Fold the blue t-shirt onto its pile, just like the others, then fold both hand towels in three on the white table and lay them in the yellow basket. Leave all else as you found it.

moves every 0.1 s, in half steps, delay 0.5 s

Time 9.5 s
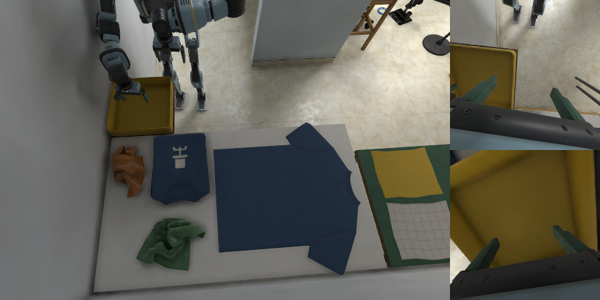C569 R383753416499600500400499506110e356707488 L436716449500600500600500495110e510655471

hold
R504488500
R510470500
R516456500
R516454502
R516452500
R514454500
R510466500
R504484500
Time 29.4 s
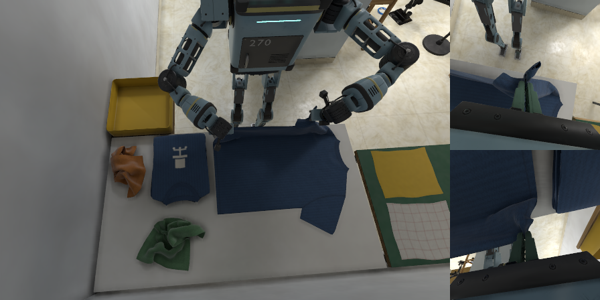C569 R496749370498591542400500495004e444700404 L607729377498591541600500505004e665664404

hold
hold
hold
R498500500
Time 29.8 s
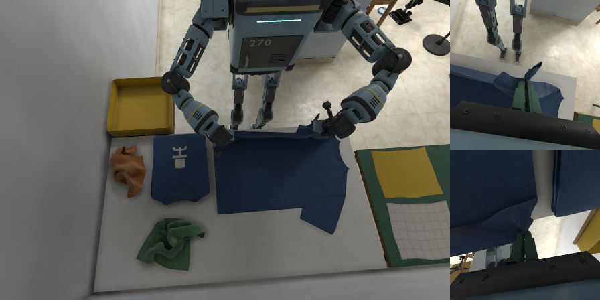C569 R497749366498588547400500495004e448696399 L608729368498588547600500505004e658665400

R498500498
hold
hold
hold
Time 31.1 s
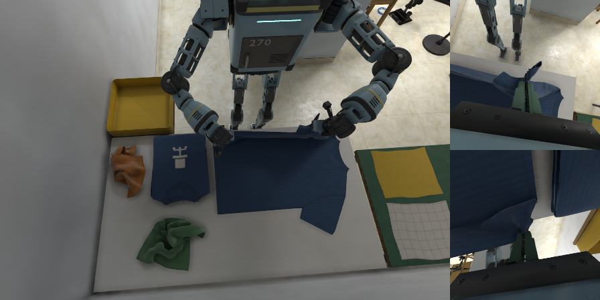C569 R496749366498588547400500495004e448696399 L608729368498588547600500505004e658665400

R500500516 L500500516 B508500499
R502498518 L502500518 B509500500
R501500520502498500500 L501500520 B511499500
R499500522 L499500524 B512499499
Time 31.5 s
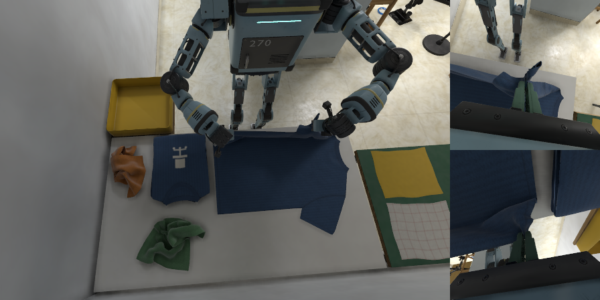C569 R496749366498588547400500495004e447697398 L608729368498588547600500505004e659665399

R499500524 L499500526502498500500 B513499499
R501500526 L501500528 B513500499
R502500531 L503500529 B514499499
R500500530 L502500531 B515499499
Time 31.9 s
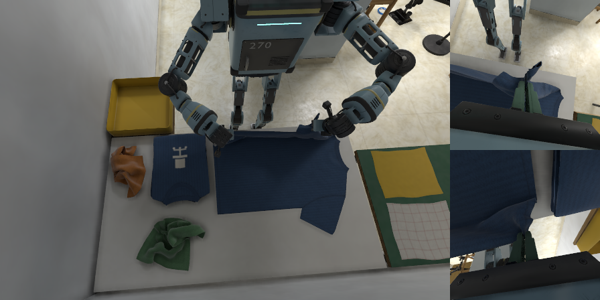C569 R496749366498588547400500495004e445697397 L608728368498589546600500505004e661665397

R498500530 L500500532 B516499499
R500500530 L500500532 B516499499
R502500532 L502500532 B516499499
R502500534 L502500534 B517499499
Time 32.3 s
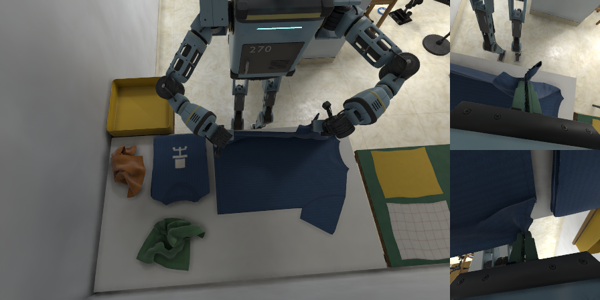C569 R496749366497588548400500494004e443698394 L608729368497588547600500506004e665665394

R500500534 L500500536e516494514 B517500499
R500500532 L500500534 B517499499
R500500532 L502500534 B517499499
R500500534 L502500534 B517499499
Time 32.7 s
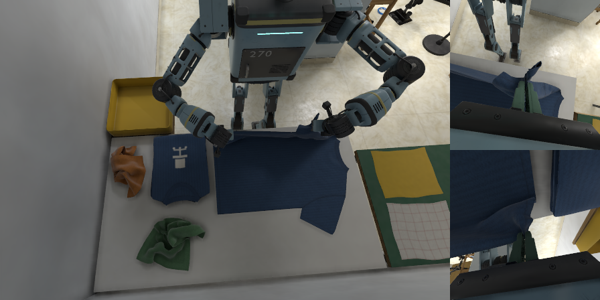C569 R496749366497588548400500495004e439699391 L608729368498588547600500505004e668665390

R500500534 L500500534 B517499499
R500500532 L500498532 B516499499
R501500530 L500498532 B516499499
R501500530 L501500530 B515500499
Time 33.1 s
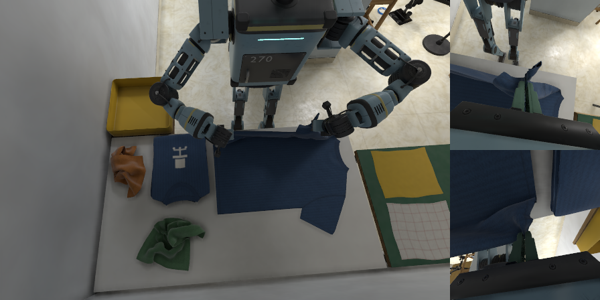C569 R496749366497588547400500495004e436699387 L608729368498588547600500505004e671665385

R501500528 L501500528 B514500499
R501500526 L501500528 B513499499
R499498526 L501500528 B513499499
R499500524500498498500 L499500524500498500500 B512499499
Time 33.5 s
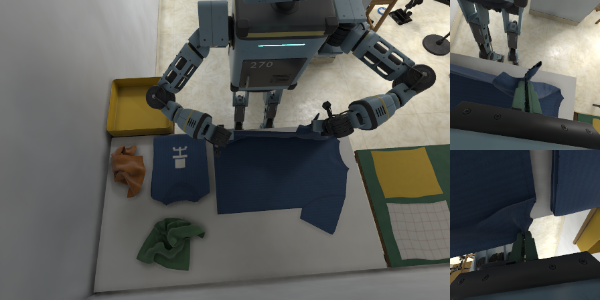C569 R496749366498588547400500495004e433699383 L607729368498588547600500505004e674665380

R500500520 L500500520 B511499499
R500500518 L502500520 B510500499
R500500516 L502500518e505494507 B508500500
R500500514 L502500514e504492504 B507500500
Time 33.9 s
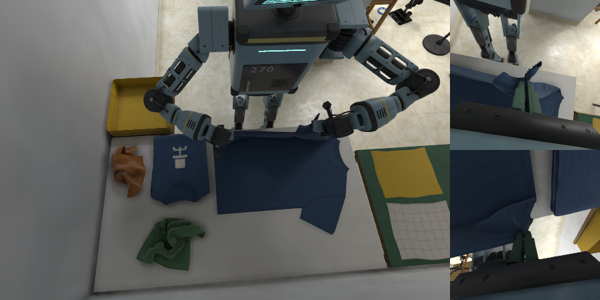C569 R496749366498588547400500496004e430700379 L607729368498588547600500504004e677666375

R501498512 L501498512 B506499500
R499500510 L499500510 B505500499
R499500506 L499500506 B503500499
R502500504 L500500504
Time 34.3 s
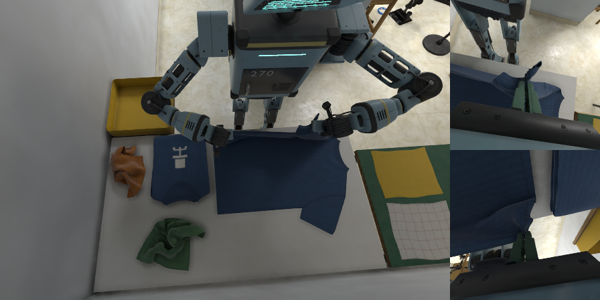C569 R496749366498588547400501495004e429700377 L607729368498588547600500505004e678665372

B501500500
hold
hold
hold
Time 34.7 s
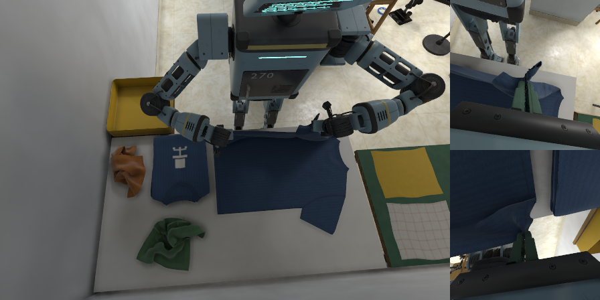C569 R496749366498588548400501495004e428700376 L607729368498588547600500505004e678665371

hold
hold
hold
hold
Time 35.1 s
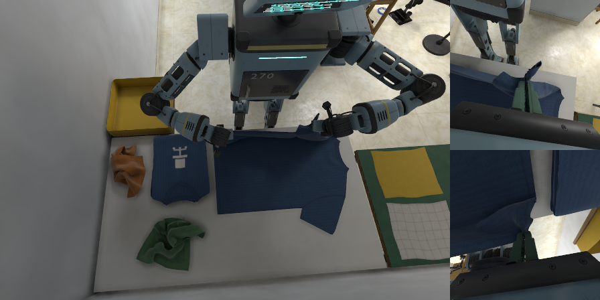C569 R496749366498588548400501495004e428700376 L607729368498588547600500505004e678665370

hold
hold
R501502494504500500500 L501506490504500500500
R501506486508500501500e510496483 L503514476508500501500
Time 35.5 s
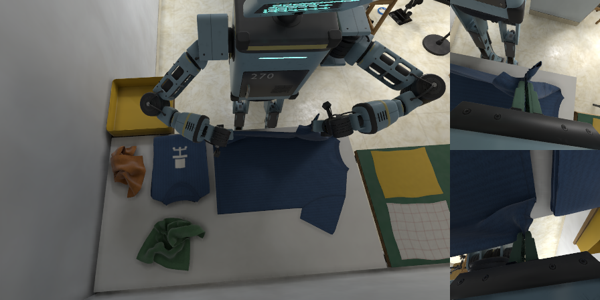C569 R496749366498588548400501495004e428700376 L607729368498588547600500505004e678665370

R502510478514500501500e515492473 L504524464514500501500
R501514474518500502500e521498472 L505530456518500500500
R501516474518500502500e523500470 L505534454520500500500
R503516476518498500500e523496468 L503538456518500500500
R502516478518498500500e525492469 L502538458518500500500
R500518478518500502500e525492470 L504538462518500502500
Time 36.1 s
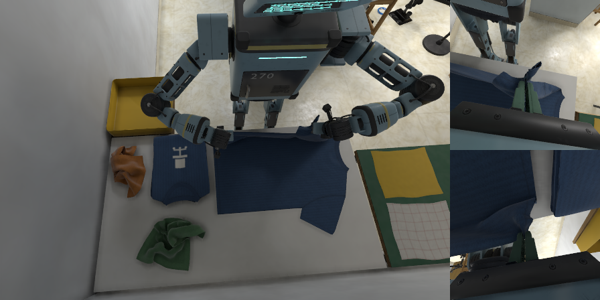C569 R496750365498587550400501495004e429699374 L607730366497587550600500505004e677666369

R500520482518500502500e527500475 L504544464516500502500
R500522484516500502500e527502477 L501548468516500500500
R500522484516500502500e527498477 L499546468516500500500
R499522486516500502500e528502479 L501548470516500500500
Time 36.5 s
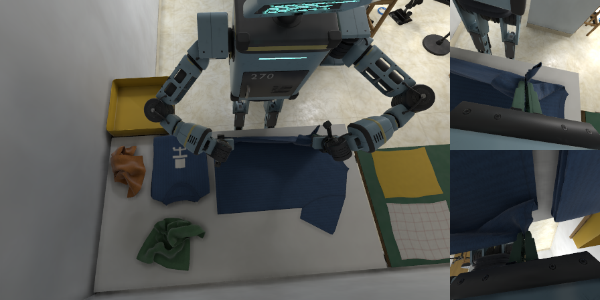C569 R496753360497579561400500495004e434699368 L608737356497579561600500505004e671671363

R499524488516500502500e530504479 L503552472514500499500
R499524490514500499500e530502479 L501552476514500501500
R499520492512500499500e526504485 L500544482512500501500
R498516496508500501500 L501534488508500501500
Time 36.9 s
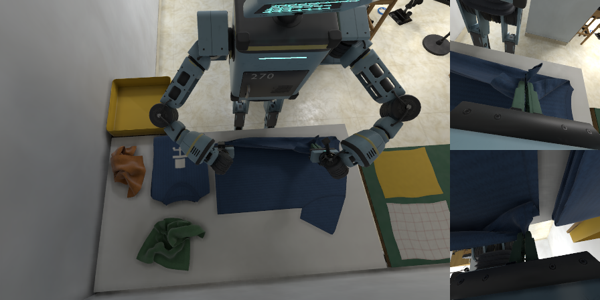C569 R497757356496570571400500495004e440698362 L609746348496570571600500505004e662678358

L501518494
hold
R500500500500500500500
hold
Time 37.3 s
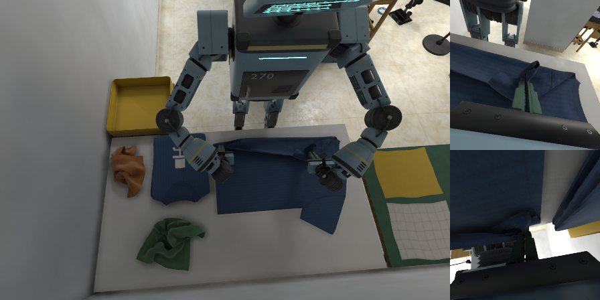C569 R496762352496560580400500495004e448699357 L609758342495560580600500505004e648688353

hold
hold
hold
hold
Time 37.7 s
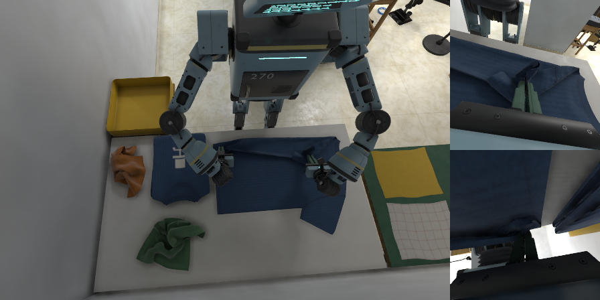C569 R496764352496558582400500495004e449700356 L609761341495558582600500505004e645690352

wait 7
R498500504502500500500 L501502506502500498500
R497502508504498500500e502494496 L501502514504500498500
R497504512506498501500e503492494 L501504526508500501500
R497504514508500501500e502496496 L501504532508500501500
R494508517508500501500e500504500 L500504536508502501500
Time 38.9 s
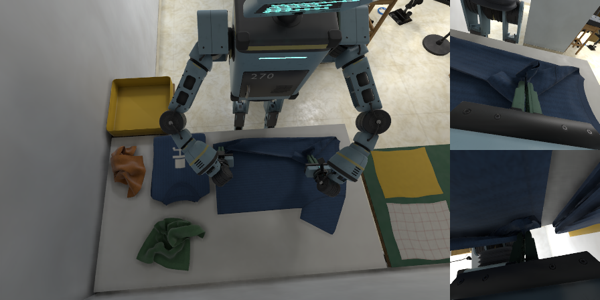C569 R496764352496558582400500495004e449700356 L609761341495558581600500505004e646690352

R494506515508500501500 L501502532508502501500
R495504514506500501500 L501502526508500499500
R497502510504500500500 L500502518
L499500510502500500500
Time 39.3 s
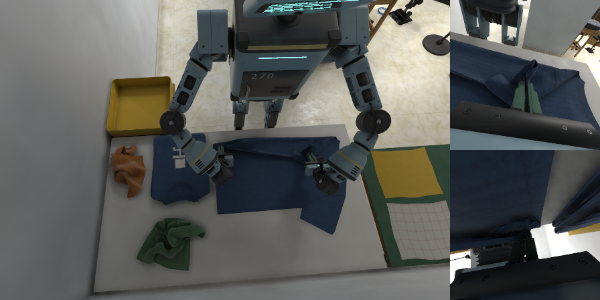C569 R496765355495554584400500495004e449699356 L610762345496554584600500505004e647691354

hold
L500500500
hold
hold
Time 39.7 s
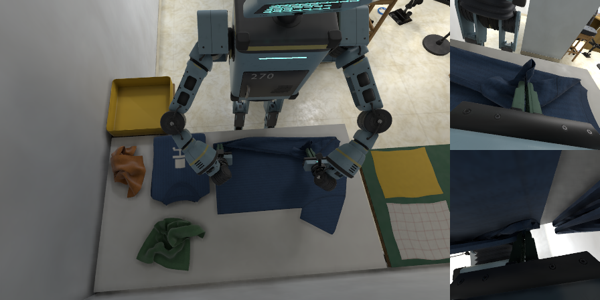C569 R495766357495551586400500495004e449700356 L610763351496550586600499505004e649693355

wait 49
R499496506 L499492508498500500500
R501490514496500500500 L500480516496500500500
R500484520492500499500 L501468526492500499500
R499480524490500499500 L501460532490500499500
R499480526490500499500 L500458538490498501500
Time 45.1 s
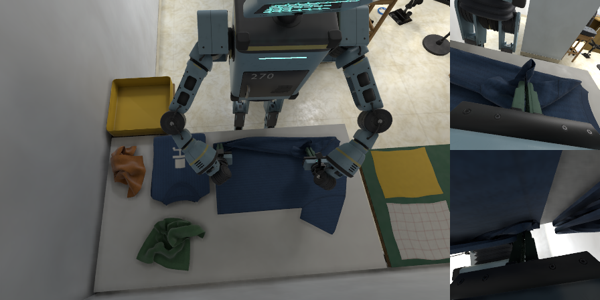C569 R495766357495550586400500495004e449700356 L610763352496550587600500505004e650693355

R501482526492500499500 L500460538492498501500
R501484526492500499500 L500466540492500499500
R499486526490500499500 L498470540490500499500
R499490526490500501500 L498476542490500501500e532476519
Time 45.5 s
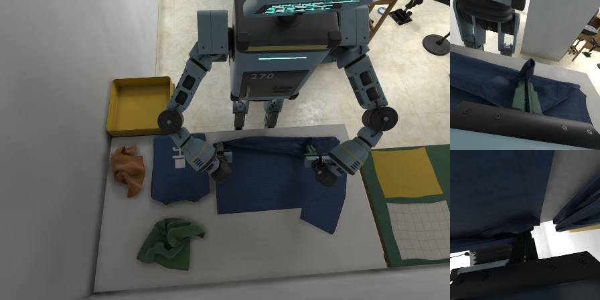C569 R495763361495553584400500495004e444698359 L609758356496554584600499505004e658688358

R499494526490500501500 L500482542492500501500e528478519
R499498526492500499500 L499488544492500499500
R499500526494502499500 L497492546494500499500
R499502528494500499500 L497494546494500499500
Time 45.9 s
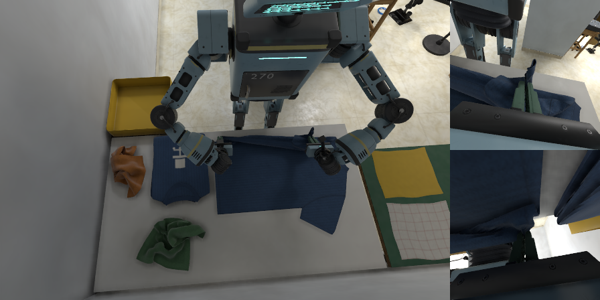C569 R495760366496558581400500494004e439696361 L609751363496559581600500505004e665684362

R499502528494500499500 L499494548494500499500
R501502528494500499500 L499496550494500499500
R499504528492500499500 L497496552494500501500
R499506528492500499500 L497496552492500501500
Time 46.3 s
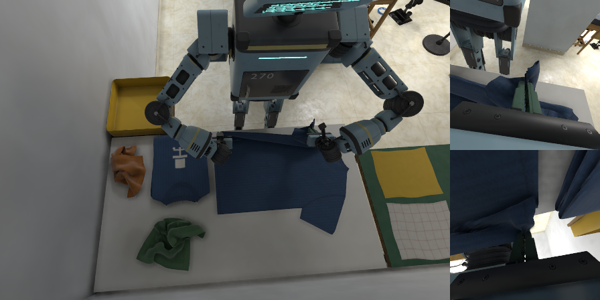C569 R495758371496565576400500495004e435694364 L609747372496565576600500505004e671679366

R499506528494500499500 L499496552492500499500
R499508530494500499500 L498498554494500499500e514496516
R499508528494500499500 L496500554494500499500
R500508522494500499500 L497500544
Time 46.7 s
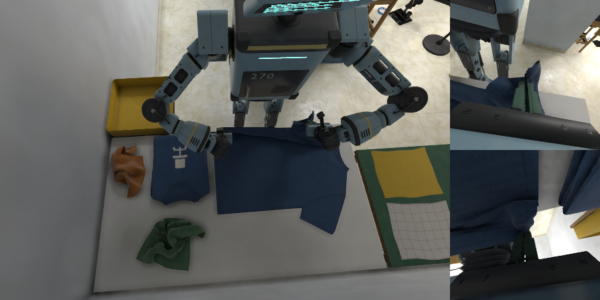C569 R495759378496569573400500495004e431693368 L608745384496569573600500505004e677679372

R500506516 L499500532498500500500
L500500516
hold
L500500500500500500500
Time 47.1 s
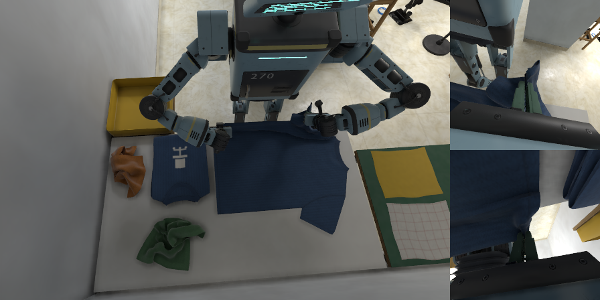C569 R495760383496572569400500495004e429693370 L608745394496572569600500505004e679679375

hold
hold
hold
Re501494494
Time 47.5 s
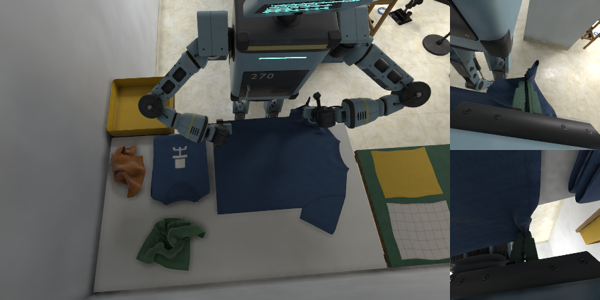C569 R495762387497574567400500495004e428694372 L607745402497574567600500505004e681679377

R500500502
hold
R500500500
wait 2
R501498494502500500500 L501500490502500500500
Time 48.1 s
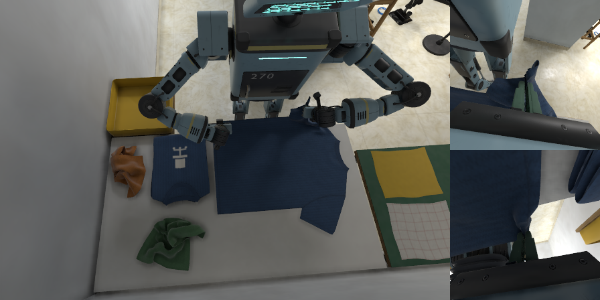C569 R494762387497574567400500495004e428693372 L607745402497574567600500505004e681679377

R501494486506500501500 L502498478506500501500
R500492478512500501500 L502498464512500501500
R499492474516500502500 L501498454516500500500
R501494472516500502500 L501498452516500500500
R501494470516500502500 L501500452516500502500
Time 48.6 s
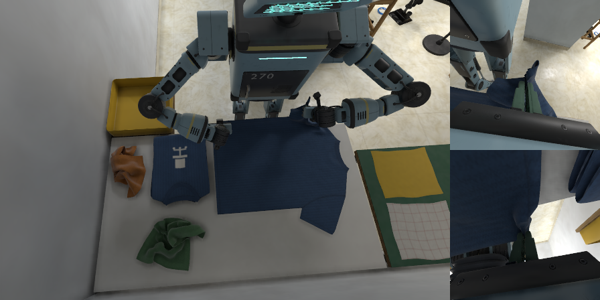C569 R495762387497574567400500495004e428693371 L607745402497574567600500505004e681679377

R501496472516498502500 L503500454516500502500
R501496472516498502500 L503500454516500500500e477502473
R501496472516500502500 L503502454516500500500e473504473
R499496472516500500500 L501502454516500500500e472508475
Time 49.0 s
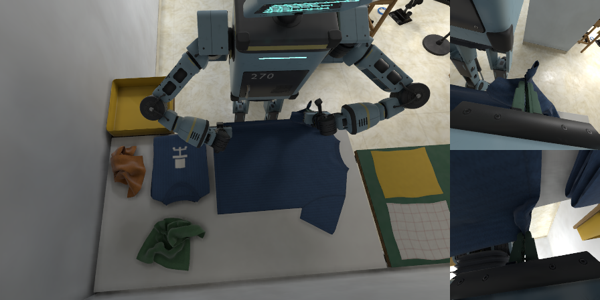C569 R495760383496568573400500495004e430694369 L608745395496568573600500505004e679679374

R499498472514500499500 L503504456516500502500e472512477
R501500474514500501500 L502508458514500501500
R501502474514500501500 L502512458514500499500
R501504474514500501500 L500516458514500499500
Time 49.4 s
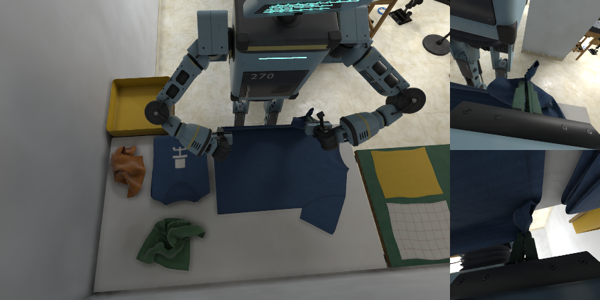C569 R495759377495559581400500494004e435695365 L608744384496559581600500505004e674681369

R501506474514500501500e532502479 L502522458514500501500
R501508474514498501500e535496472 L502524458512500501500
R499510474514498501500e537494472 L502526458512502499500
R500512478512500501500e539498476 L502528460514502499500
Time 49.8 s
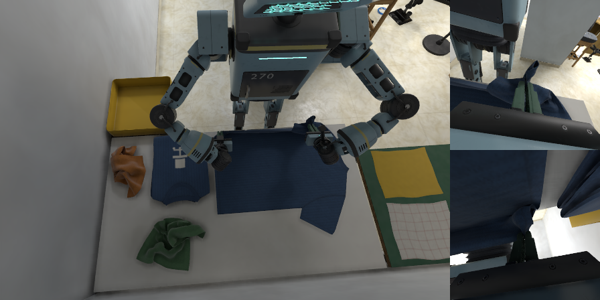C569 R495758371495549587400500495004e440697361 L609745375495549587600500506004e669683364

R500508480510500501500e532496481 L502522466510500501500
R499506486508500501500e526500487 L500518478506500501500
Re513502493 L501512490504500498500
R500500498
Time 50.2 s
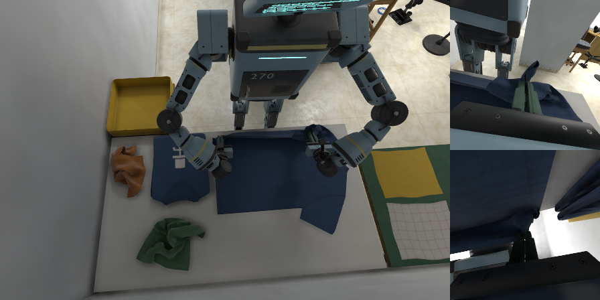C569 R495760365495538592400500494004e449698355 L609750364495539592600500506004e658689358

L500500500500500500500
hold
hold
hold
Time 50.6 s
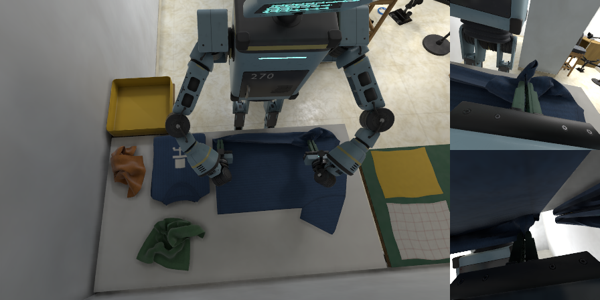C569 R495761361495532595400499495004e454698352 L610754358495532595600500505004e651693356

hold
hold
hold
hold
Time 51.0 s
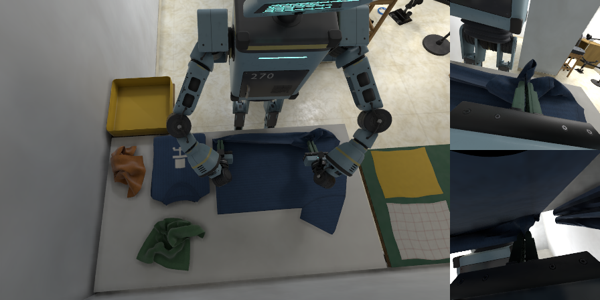C569 R495761361495532595400499495004e455698352 L610755358495531595600500505004e650693356

hold
R498502496 L501502494
R499504492e507494491 L501504486498500500500
R499504488498500498500e511490487 L501508476
R500504484e513490489 L501510468498502500500
R500504482496500500500 L500510466496502500500
R500508484 L499512468
R499506486 L501510472498500500500
R499504490 L502506480498500500500
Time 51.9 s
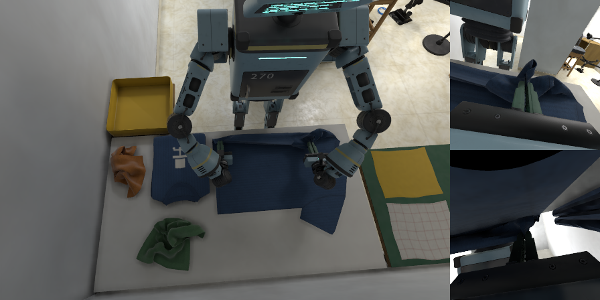C569 R495762360495532595400499495004e455698352 L610755356495532595600500506004e649694356

R498502496498498500500 L501502490e491494493
R500500500 L500500496498500500500
R500500500500500500500
hold
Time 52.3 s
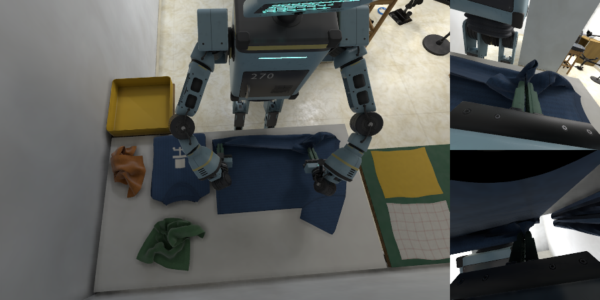C569 R495763356495533594400500495004e458697350 L610758348495534594600500505004e641696353

hold
hold
hold
hold
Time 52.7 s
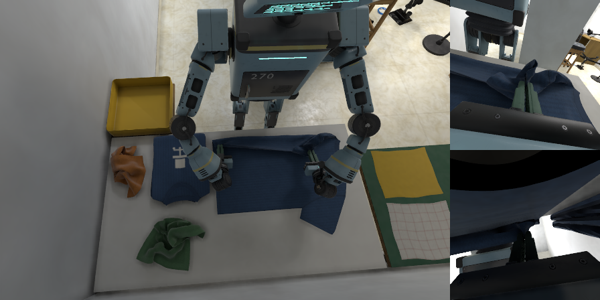C569 R495763355494534594400500494004e459697349 L610758347495535594600500505004e639695352

hold
R500500500500500500540 L500502500500500500540
R500500500500500500540
R500500500500500500537
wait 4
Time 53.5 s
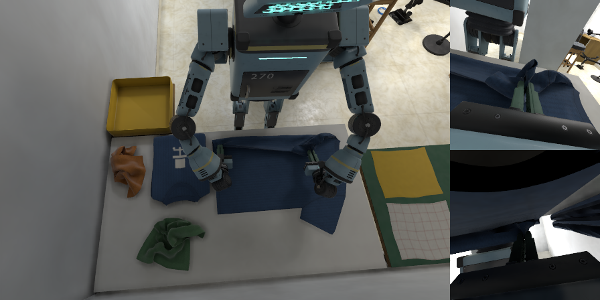C569 R495763355495534594400500494008e459697349 L610758347495535594600500505014e640695352

hold
hold
hold
hold
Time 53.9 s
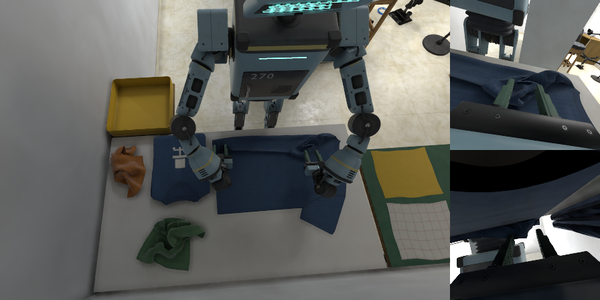C569 R495764355495534594400500494045e459697349 L610758347495535594600500505044e640695352

hold
R501500490494500499500 L501498494494500501500
R502500480488500499500 L501496486484500500500
R501496468482500498500 L503494474474500499500
R502496460478500500500 L501494468470498497500
R503494454476498497500 L500490464468496495500
R503492456475494493500 L502486464469494493500
R503486456471490489500e485462490 L502482464471490491500
R501478456469488487500e481458492 L502478466473488489500
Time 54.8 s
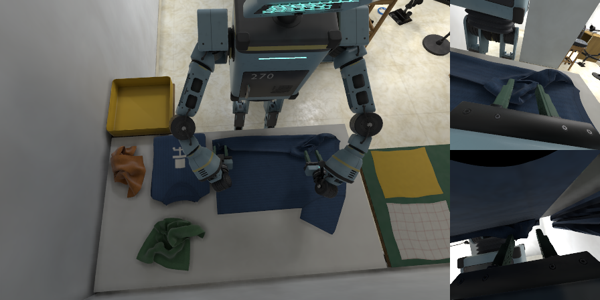C569 R495763353495538592400500494045e458696349 L610758345495540592600501505044e641693352

R499474456469488487500e478460498 L500476466475486487500
R499470456471488487500e476462499 L500474464475486487500
R499470456471488485500e476464501 L500474464475486487500
R501472456471486485500 L502476464475486487500
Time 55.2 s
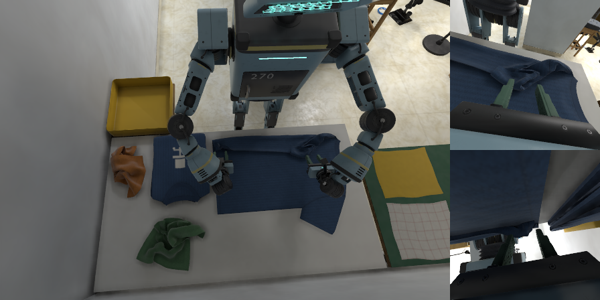C569 R496762343494556583400503491045e456689347 L611755337495562578600497508044e649683351

R501472456469486487500 L502476464473486487500
R500480458471486487500 L501484468475486487500
R498486460473486487500 L501490468477484488500
R500492458475484487500 L499496468479482490500
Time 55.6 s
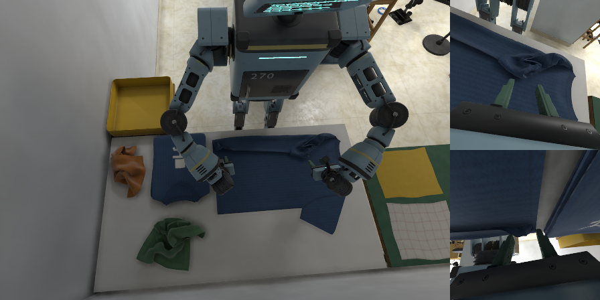C569 R496756333494573568402509481045e451680346 L611750329494576565598491519044e654676352

R500500462481476490500 L499500468483476490500
R500502464487470491500 L501500470487472491500
R500500464489468491500 L499500472489468493500e500488498
R498500464489468493500 L499502472491466493500
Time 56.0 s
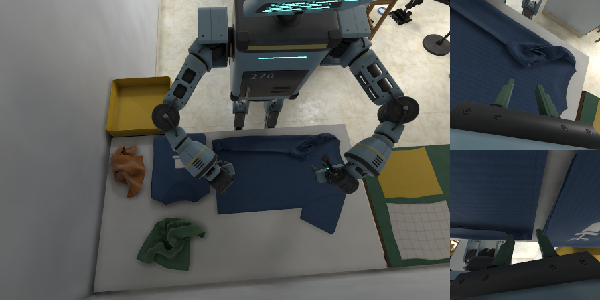C569 R496751325496585552406514470045e448676347 L611746323496586551594487530044e656671352

R498502464491468493500 L499502472491468493500
R498502464491468493500e511492491 L499502472491468493500
R500502466489466493500 L499500472489468491500
R500502466489466491500 L501502472489468491500
